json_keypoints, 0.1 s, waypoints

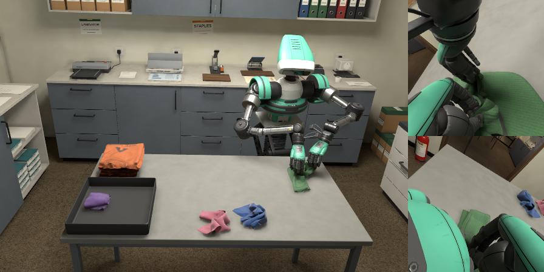R 586 -155 47, 6 7 -100, 90 -44 2, 0, tips 16 48 121, 21 57 126, 4 54 124, -13 51 121, -28 52 109. L 549 -66 55, 1 -3 -100, -49 87 -4, 0, tips 17 -45 122, 19 -60 126, 4 -56 125, -13 -51 122, -28 -53 109. Base. Camera 1999 -1075 1012, -87 23 -44, 24 97 3
{"right": {"points": [578.9, -163.8, 166.1, 576.6, -150.9, 46.4, 594.5, -159.7, 46.8], "thumb": [16.2, 48.0, 120.9], "index": [21.1, 57.3, 125.6], "middle": [4.1, 54.2, 124.1], "ring": [-12.7, 50.5, 121.3], "little": [-28.0, 52.5, 109.4]}, "left": {"points": [547.7, -62.5, 175.0, 544.5, -57.8, 54.7, 554.3, -75.2, 55.4], "thumb": [17.2, -44.7, 121.8], "index": [18.8, -60.3, 126.2], "middle": [4.1, -55.5, 124.9], "ring": [-12.8, -50.8, 122.0], "little": [-27.9, -52.8, 109.1]}, "base": [0.0, 0.0, 0.000]}

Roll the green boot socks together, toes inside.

{"right": {"points": [567.2, -164.4, 154.7, 563.8, -150.8, 35.1, 582.1, -159.4, 35.3], "thumb": [18.2, 67.8, 110.0], "index": [20.3, 40.9, 119.1], "middle": [4.2, 48.8, 121.7], "ring": [-12.7, 51.3, 121.3], "little": [-27.9, 53.4, 109.4]}, "left": {"points": [535.9, -64.4, 166.6, 531.9, -57.4, 46.5, 541.7, -74.8, 46.8], "thumb": [18.8, -65.9, 110.8], "index": [19.5, -39.9, 118.1], "middle": [4.1, -49.4, 121.5], "ring": [-12.8, -51.2, 122.0], "little": [-27.8, -53.7, 109.1]}, "base": [0.1, 0.3, -0.001]}
